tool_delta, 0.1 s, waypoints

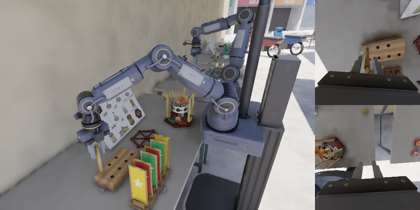R 273 312 1351, 0 100 1, 43 -1 90, 28. L -251 482 575, 0 100 0, 66 0 75, 32. Base. Camera 1460, -1 43 90, 100 2 0

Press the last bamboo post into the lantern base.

R500501500 L501499500500501499500 B501500500
